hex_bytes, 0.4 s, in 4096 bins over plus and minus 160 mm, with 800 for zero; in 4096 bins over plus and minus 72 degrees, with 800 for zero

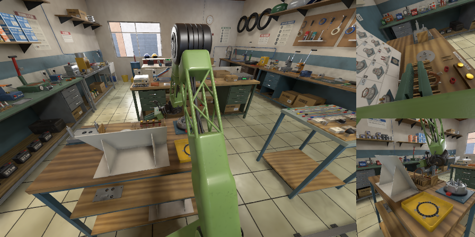R -244 464 726, -93 35 -15, -16 0 99, 12. Base. Head -22 32. Camera 623, 0 54 84, 100 0 0

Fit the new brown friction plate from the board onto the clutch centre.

947801790800800800FFF800800800800800
